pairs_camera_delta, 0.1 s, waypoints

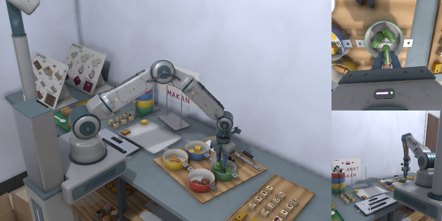R 260 242 1659, 0 88 47, 64 36 -68, 23. Base. Camera 1091, 1 -88 -47

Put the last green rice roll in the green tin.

position x=-1 y=+42 z=+23 rotation rx=+0.0 ry=+0.1 rz=-0.1 grip=-1 | base forward=+0 left=+0 turn_left=+0.0
